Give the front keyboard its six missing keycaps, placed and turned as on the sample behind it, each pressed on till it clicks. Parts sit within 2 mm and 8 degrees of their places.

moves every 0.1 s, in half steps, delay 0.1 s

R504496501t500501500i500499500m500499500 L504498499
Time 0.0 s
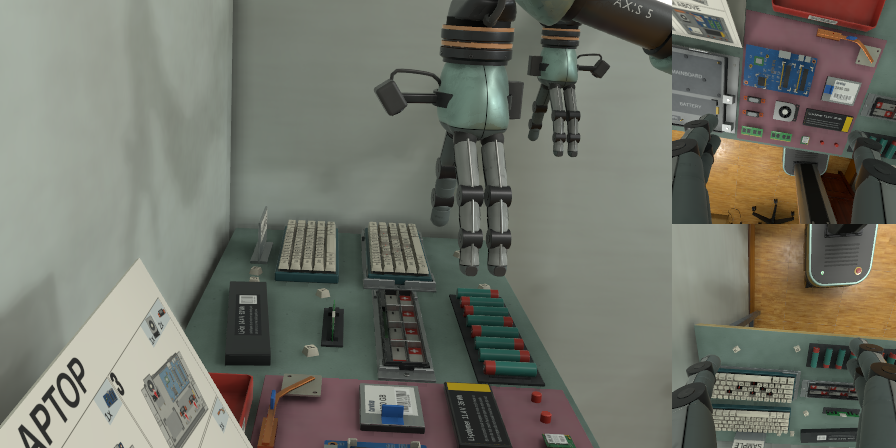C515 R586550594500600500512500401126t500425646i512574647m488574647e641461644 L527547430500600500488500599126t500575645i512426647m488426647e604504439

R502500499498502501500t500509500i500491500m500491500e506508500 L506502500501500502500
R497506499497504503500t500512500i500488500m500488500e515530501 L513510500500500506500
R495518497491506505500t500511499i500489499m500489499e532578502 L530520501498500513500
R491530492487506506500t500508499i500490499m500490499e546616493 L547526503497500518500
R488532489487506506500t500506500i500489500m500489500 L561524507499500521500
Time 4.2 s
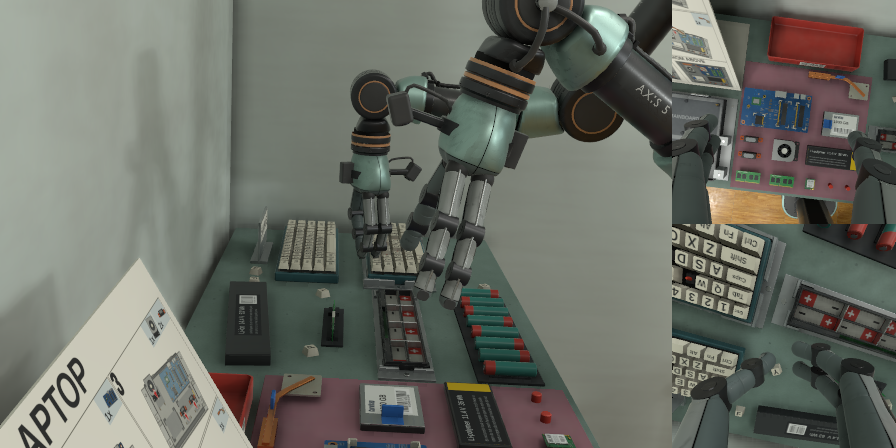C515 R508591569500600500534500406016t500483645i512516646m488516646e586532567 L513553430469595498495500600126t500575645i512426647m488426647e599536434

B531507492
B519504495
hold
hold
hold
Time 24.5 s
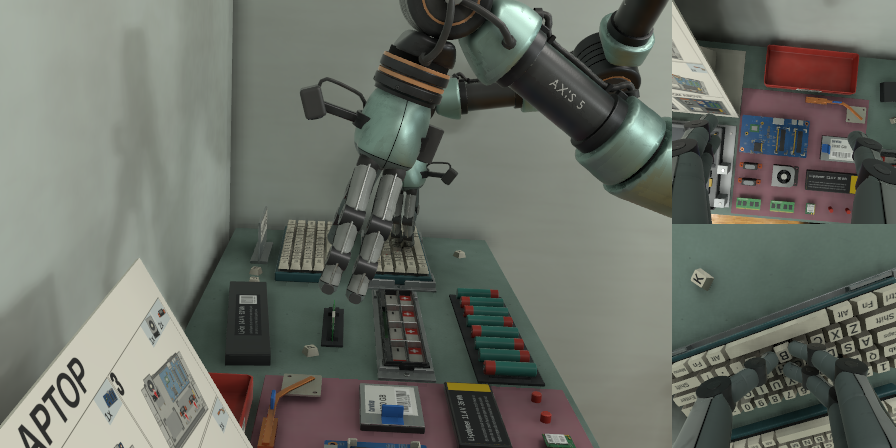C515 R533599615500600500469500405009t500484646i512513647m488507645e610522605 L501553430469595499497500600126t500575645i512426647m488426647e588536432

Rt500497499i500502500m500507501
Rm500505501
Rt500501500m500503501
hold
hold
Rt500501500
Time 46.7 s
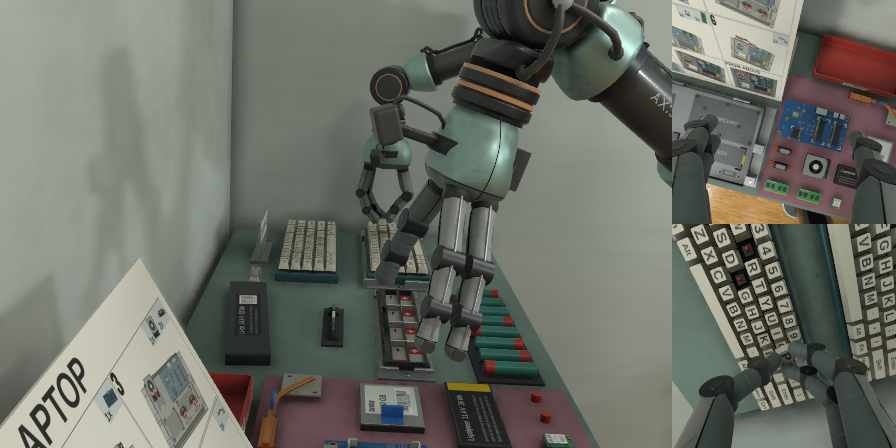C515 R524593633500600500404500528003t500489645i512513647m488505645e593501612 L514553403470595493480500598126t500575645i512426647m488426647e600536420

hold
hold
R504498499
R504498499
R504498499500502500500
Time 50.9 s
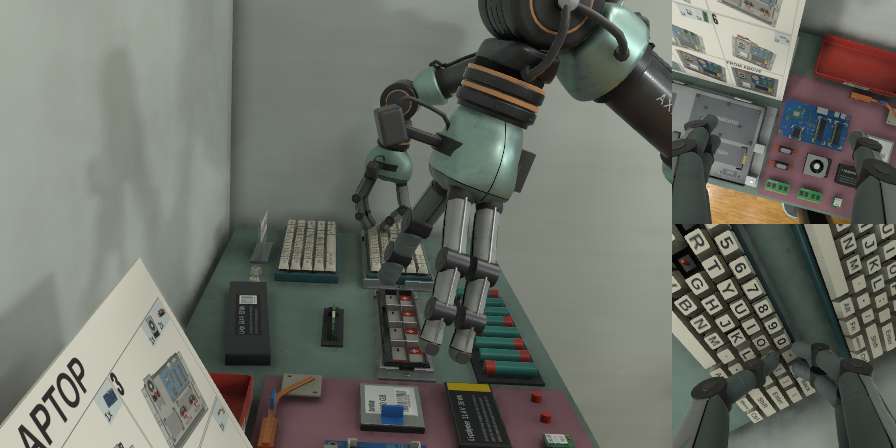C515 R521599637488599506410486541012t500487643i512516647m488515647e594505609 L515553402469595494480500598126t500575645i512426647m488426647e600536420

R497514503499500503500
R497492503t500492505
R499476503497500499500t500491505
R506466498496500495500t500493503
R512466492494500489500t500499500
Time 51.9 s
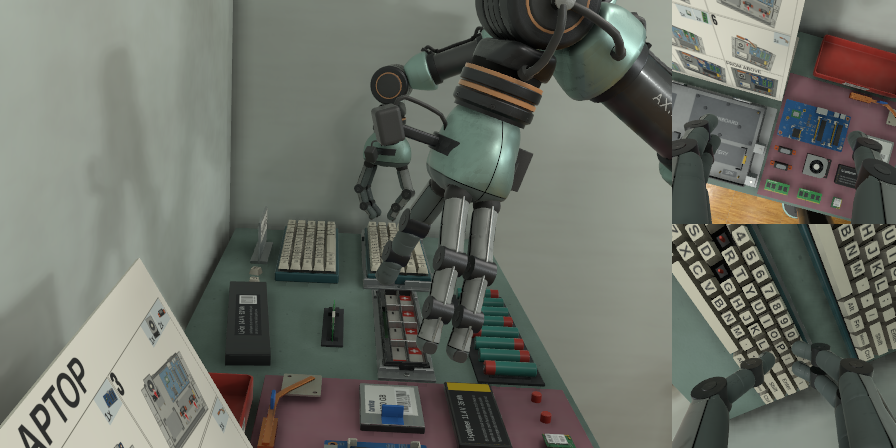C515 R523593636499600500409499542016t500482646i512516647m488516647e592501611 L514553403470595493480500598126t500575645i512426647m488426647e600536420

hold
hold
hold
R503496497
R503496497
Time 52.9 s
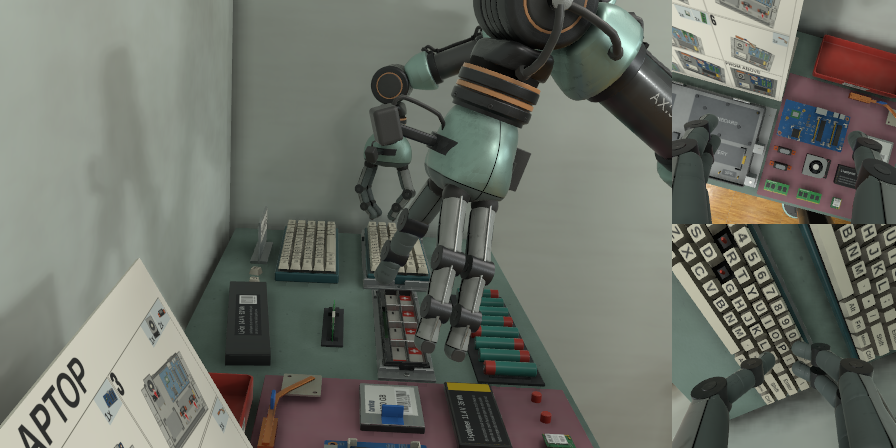C515 R524593634499600500409499542016t500482646i512516647m488516647e593500612 L514553403470595493480500598126t500575645i512426647m488426647e600536420

R522496463
R515498476
hold
hold
hold
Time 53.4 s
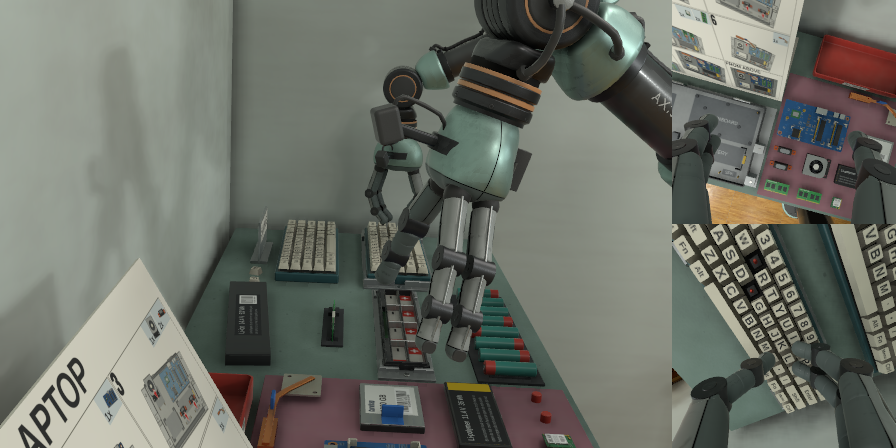C515 R528593627500600500409500542016t500482646i512516647m488516647e597496615 L514553403470595493480500598126t500575645i512426647m488426647e600536420

hold
R498504501503500508500
R495510504507500515500
R494514506508500518500
R494514506508500516500
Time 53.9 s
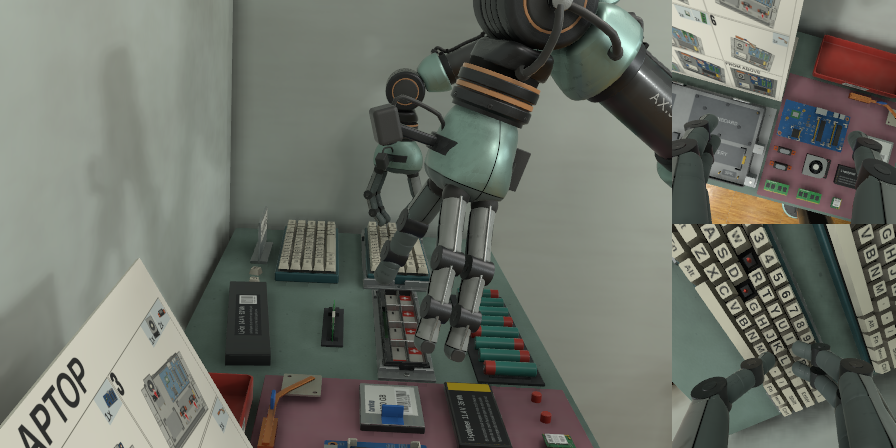C515 R527595628495600502409495542016t500482646i512516647m488516647e598496615 L514553403470595493480500598126t500575645i512426647m488426647e600536420

R495512504504500511500
R500508500
R502504499
R502504499
R502504499
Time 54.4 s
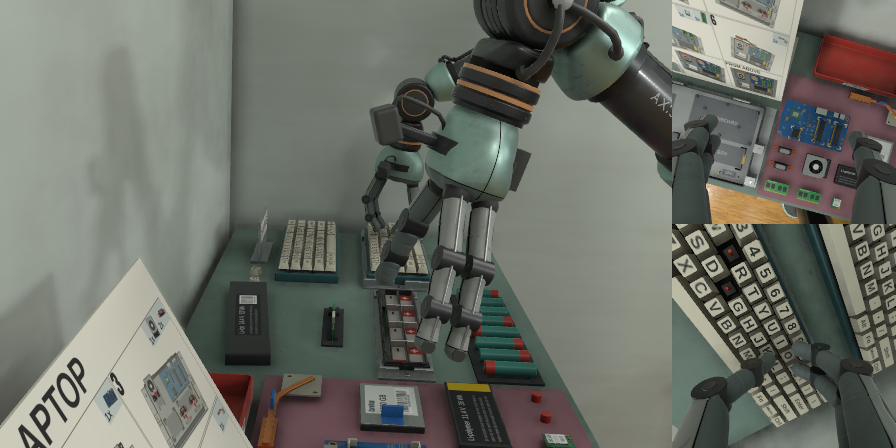C515 R525598629487599506410486541016t500482646i512516647m488516647e600498614 L514553403470595493480500598126t500575645i512426647m488426647e600536420

R504502499
R504502499
R502502499
R500496500
R501486497
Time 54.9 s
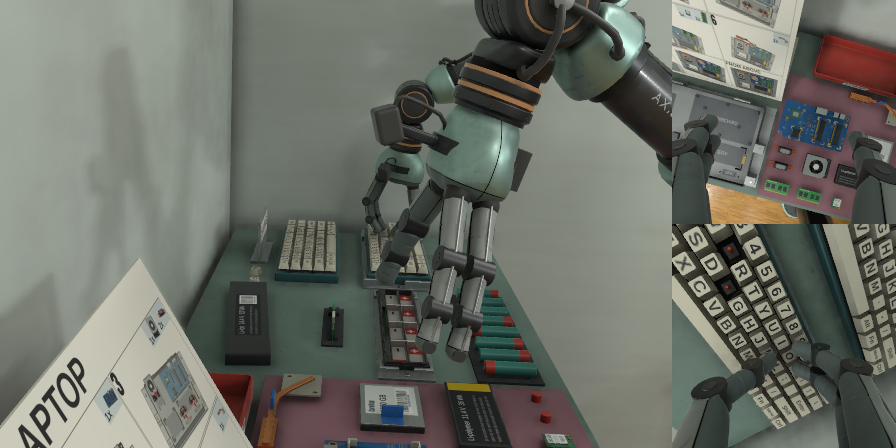C515 R526599629487599506410486542015t500483645i512516647m488516647e600498614 L514553403470595493480500598126t500575645i512426647m488426647e600536420

R504474494498500494500
R508468491496500489500
R511476490493500485500
R514486491492500484500
R511494494494500487500
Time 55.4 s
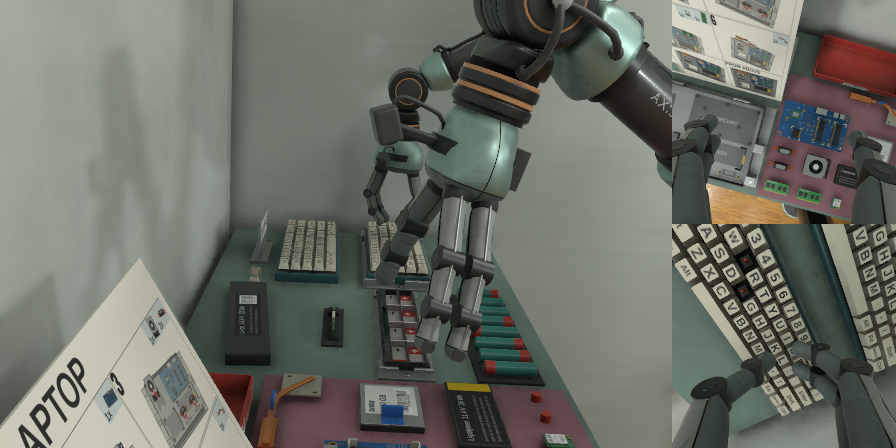C515 R527594628496600502409495542016t500483646i512516647m488516647e598494616 L514553403470595493480500598126t500575645i512426647m488426647e600536420

hold
hold
hold
R502496487500498500500 L515496501499500503500
R499496471500494500500 L531492505500500506500
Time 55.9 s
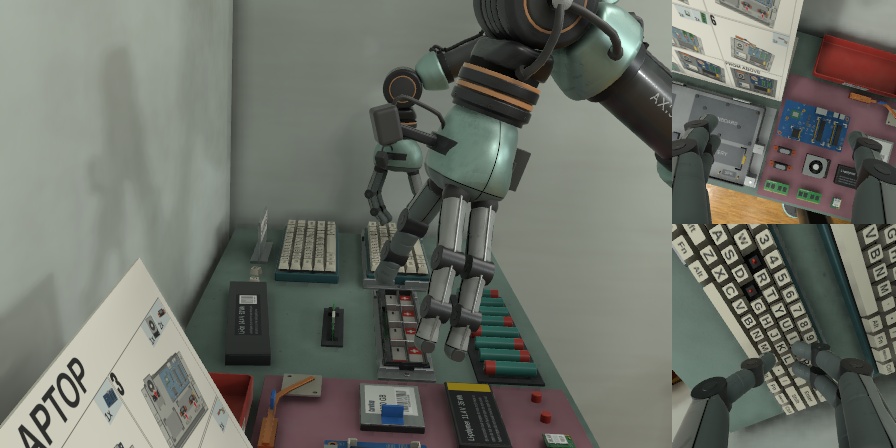C515 R528594627500600500409500542016t500483646i512516647m488516647e597496615 L514552403469595493480500598126t500575645i512426647m488426647e600536420

R497496446500490500500 L554484510499500511500
R496496423500486500500 L569480511498500513500
R493496408501482502500 L562482509497500511500
R491498402501480502500 L542486505498500507500
R488498401500480500500 L518492503
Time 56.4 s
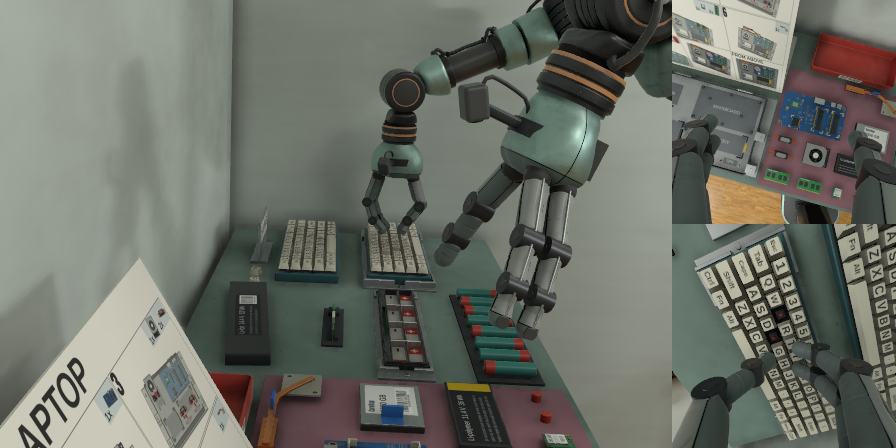C515 R526593609500600500405500530016t500483646i512516647m488516647e598500613 L528548406460591491480500598126t500575645i512426647m488426647e614540423

R487498403500482500500 L504498499
R488498401500482500500
R491498402500482500500
R492498406500482500500
R493498416500482500500
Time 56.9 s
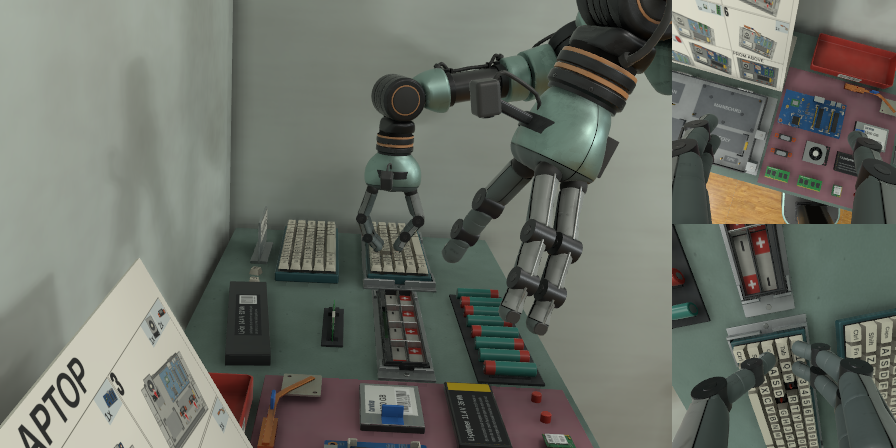C515 R522593580500600500401500512016t500483646i512516647m488516647e599520597 L529548406460591491480500598126t500575645i512426647m488426647e616541424

R496498438500488500500
R498498461500492500500
R500498481
hold
hold
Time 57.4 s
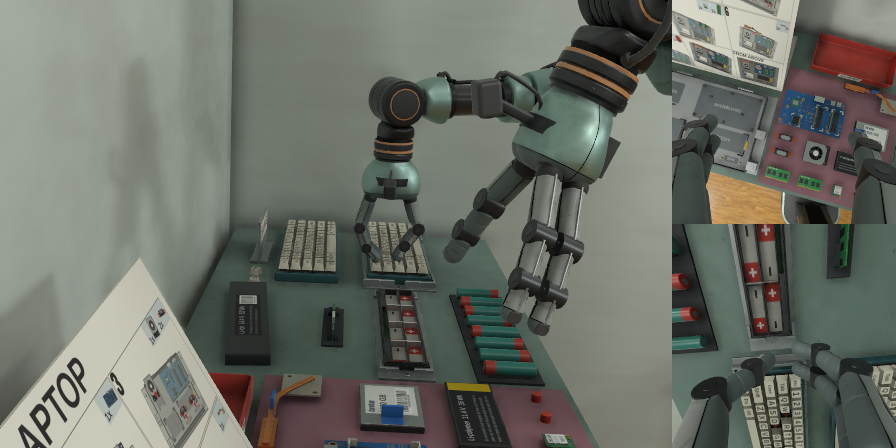C515 R521593571500600500400500505016t500483646i512516647m488516647e599527589 L529548406460591491480500598126t500575645i512426647m488426647e616541424

hold
hold
hold
R500500500
L504498499
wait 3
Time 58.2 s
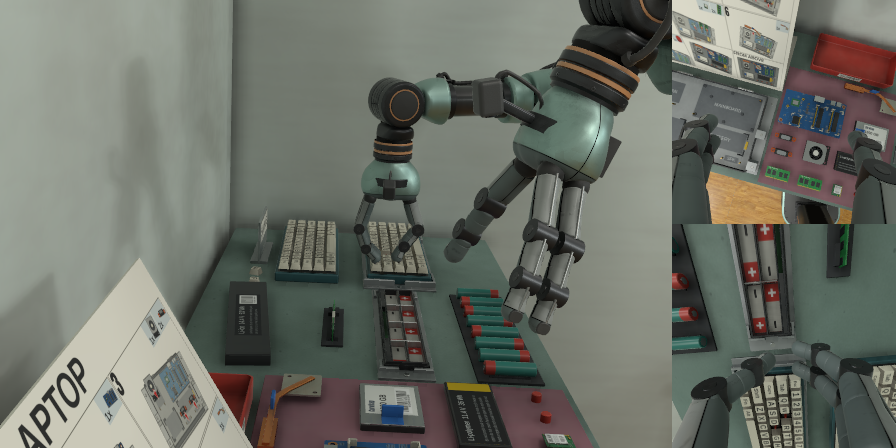C515 R521594571500600500400500505016t500483646i512516647m488516647e598527589 L529548406460591491480500598126t500575645i512426647m488426647e616541424

B501496498
B505486492
B510472483
B514459475
B517450469
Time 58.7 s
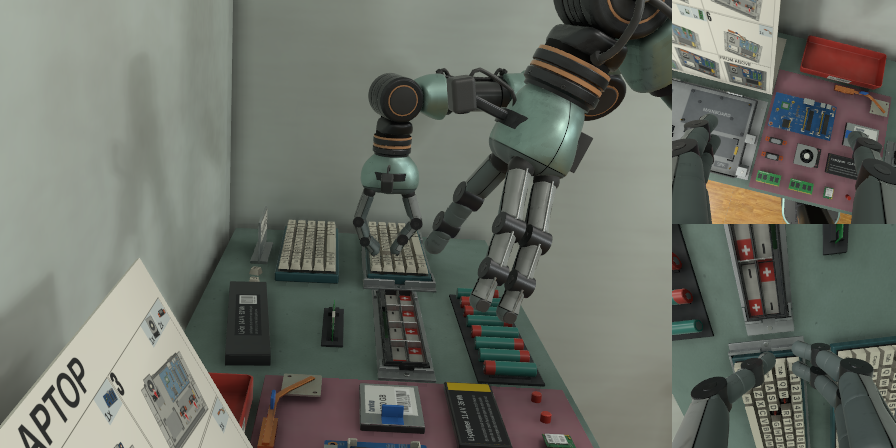C515 R520593584499600501400499509016t500483646i512516647m488516647e597527600 L521548418460591494484500599126t500575645i512426647m488426647e607541434

B519445466
B519445467
B516451471
B513461476
B509474483
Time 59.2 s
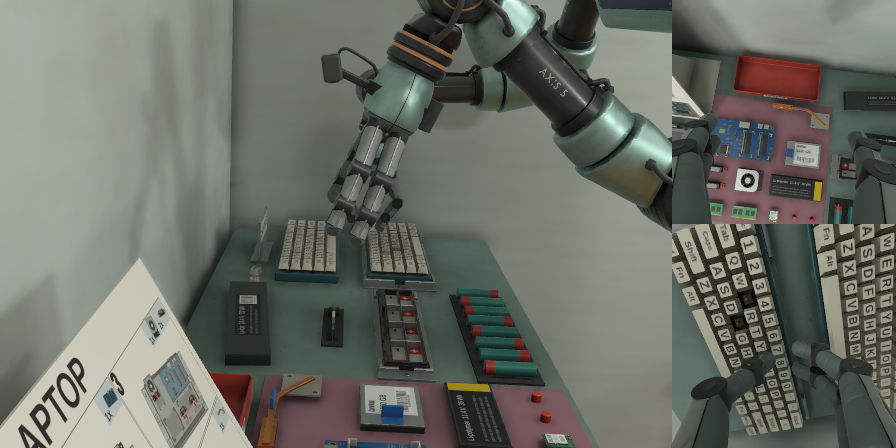C515 R517594622500600500402500520016t500483646i512516647m488516647e597527625 L500548457460591497495501600126t500575645i512426647m488426647e590541459

B504489492
R503494491
hold
hold
hold
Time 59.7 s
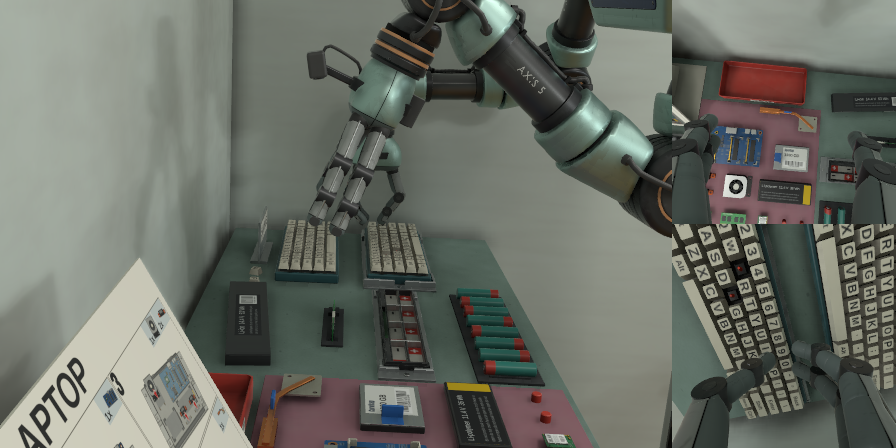C515 R518593627500600501402500522016t500483646i512516647m488516647e597527632 L498548462459591499497500600126t500575645i512426647m488426647e586541465

hold
hold
hold
hold
hold
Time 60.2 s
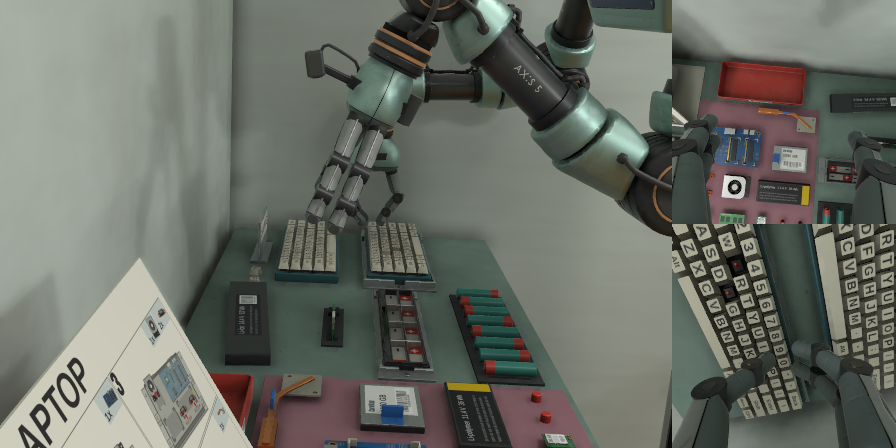C515 R518594628500600500402500522016t500483646i512516647m488516647e597527632 L497548464459591498497500600126t500575645i512426647m488426647e585541466

R492498490
R480498479
R461498458
R445498442
R434498429
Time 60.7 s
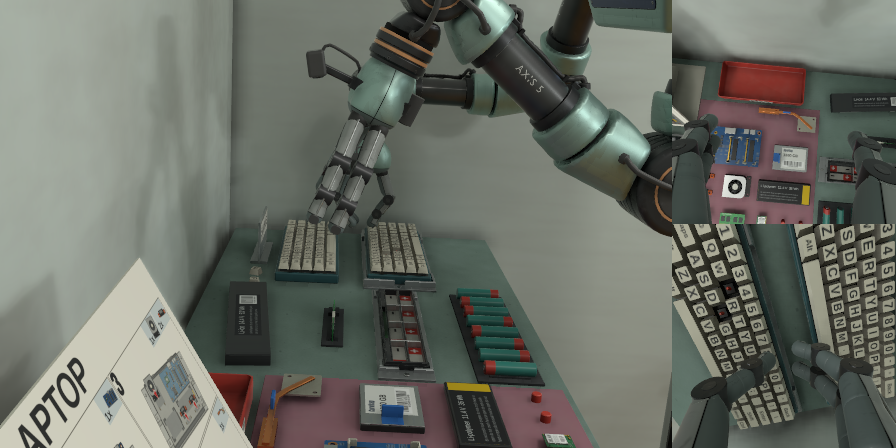C515 R511594622500600500402500522016t500483646i512516647m488516647e593531626 L497548464459591498497501600126t500575645i512426647m488426647e585541466

R431498426
R431498424
R431498426
R429498426
R430498428
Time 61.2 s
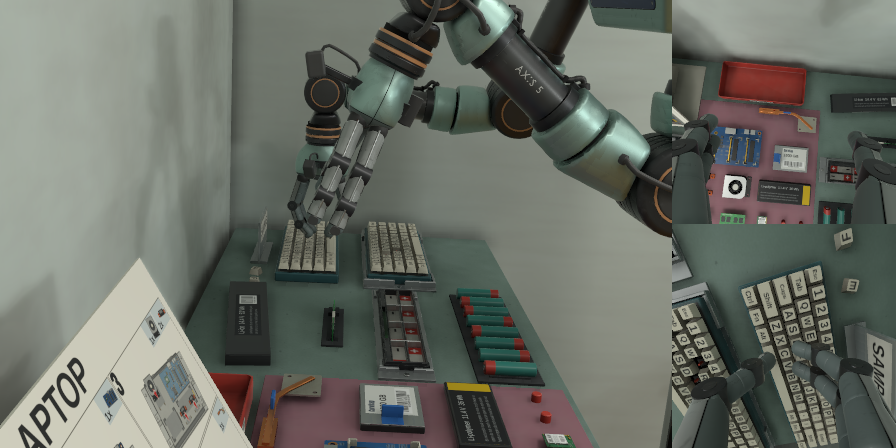C515 R490594600500600500402500522016t500483646i512516647m488516647e570536599 L497548463459591498497500600126t500575645i512426647m488426647e586541466

R432498428
R432498428
R436504433
R442510439
R464516461
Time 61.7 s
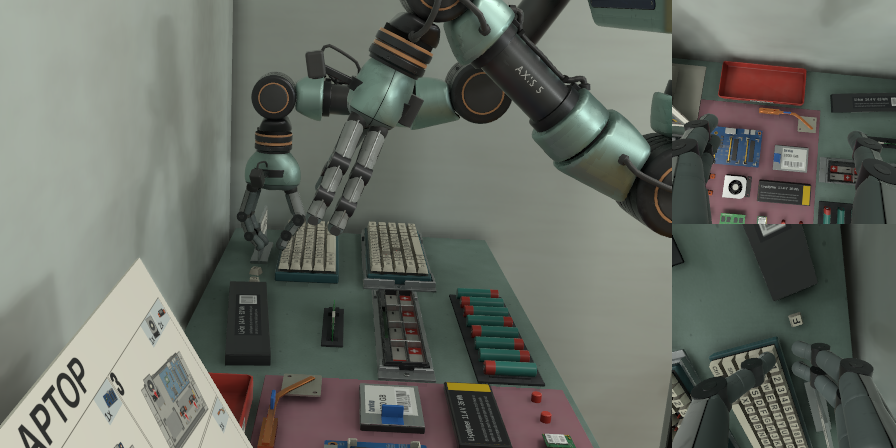C515 R473595583500600500402500522016t500483646i512516647m488516647e555530586 L497548463459591498497500600126t500575645i512426647m488426647e586541466

R483520480
hold
R503502501
hold
hold
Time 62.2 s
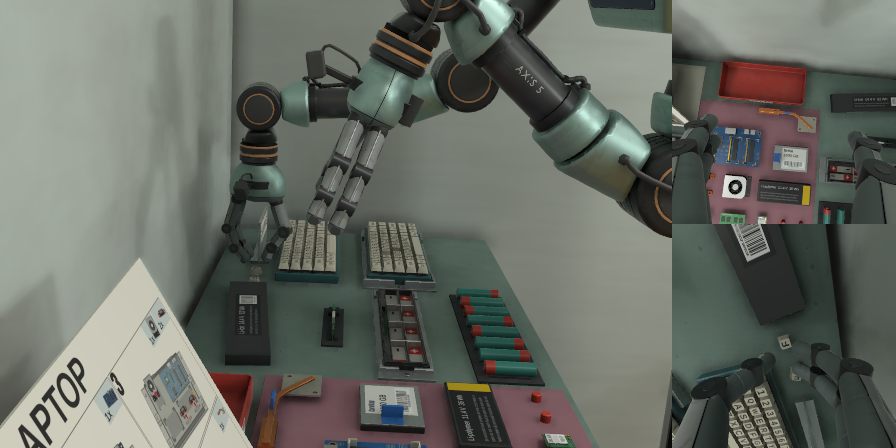C515 R470598579500600500402500522016t500483646i512516647m488516647e548526582 L497548463459591498497500600126t500575645i512426647m488426647e586541466

R502506499
R503518501
R501530502
R501538504
R501534502498500501500
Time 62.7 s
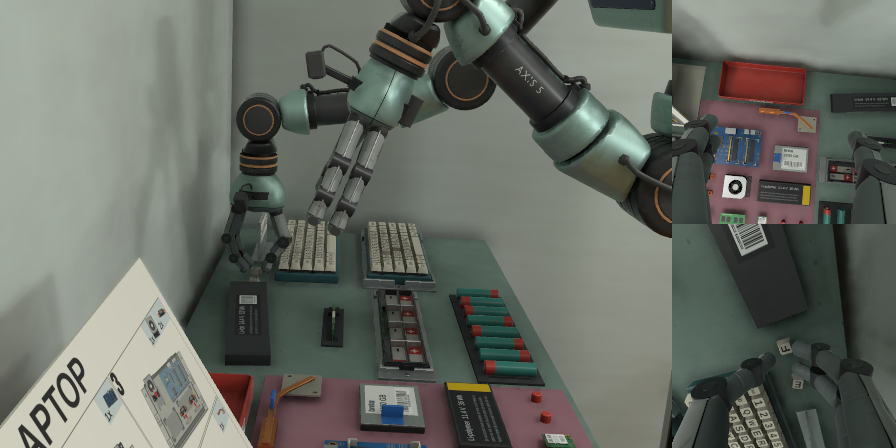C515 R469605579500600500402500522016t500483646i512516647m488516647e546525582 L497548463459591498497500600126t500575645i512426647m488426647e586541466

R503522501
R503508501500500500500
hold
Rm500501500
hold
Rt500504500i500496500m500496500
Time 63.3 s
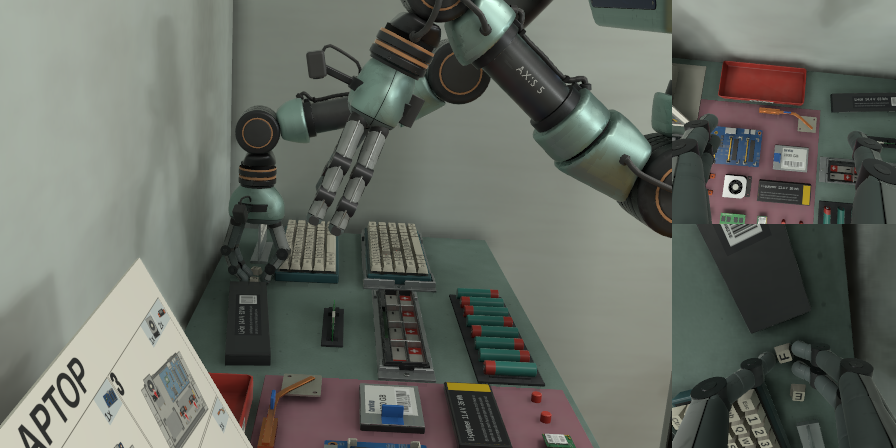C515 R469608579500600500402500522016t500483645i512516647m488515646e545523583 L497548463459591498497500600126t500575645i512426647m488426647e586541466

Rt500505500i500495500
Rm500495500
Rt500506500i500495500m500495500
Rt500506499i500495500m500495500
Rt500502499i500499500m500495500
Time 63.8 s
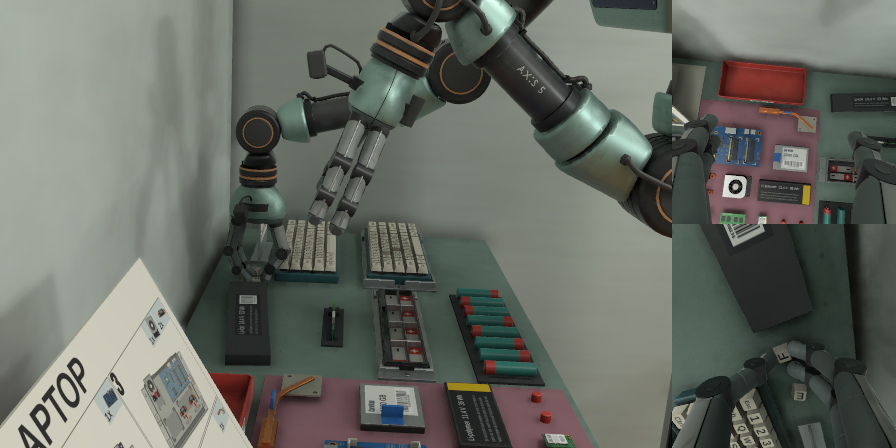C515 R470607579500600500402500522008t500485647i512511647m488509647e545523583 L497548463459591499497500600126t500575645i512426647m488426647e586541466

Rt500503499i500498499m500499500
Rt500507498i500496499m500498499
R503502501t500509497i500495498m500498498
R501490502
R503474501501498502500i500494498
R512448504500484500500t500505498i500493497
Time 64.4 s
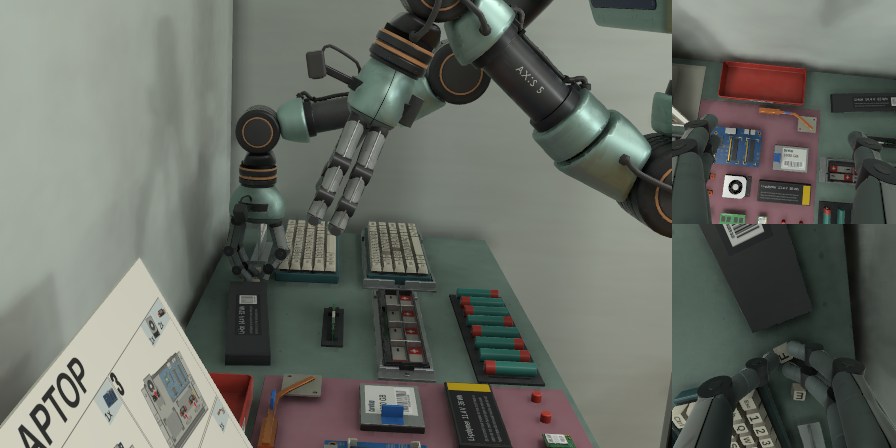C515 R469606579500600500402500522003t500488645i512511647m488505645e546525583 L497548463459591498497500600126t500575645i512426647m488426647e586541466

R527430510500464500500i500492497
R545444521500440500500
R559470527500418500500
R566488529500406500500
R565496531500404500500
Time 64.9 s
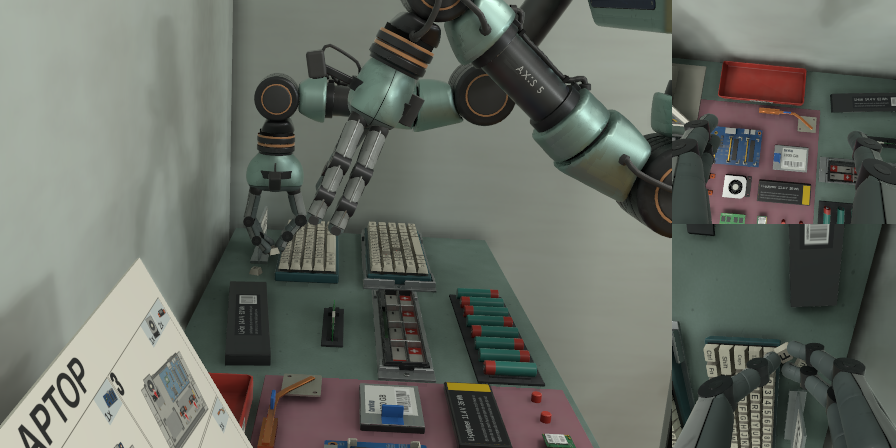C515 R479594584499600500404499471003t500488645i512511647m488505645e562534586 L497548463459591499497500600126t500575645i512426647m488426647e586541466

R563500530499406498500
R564500529499406498500
R564500529500406500500
R564498529500406500500
R564498527500406500500
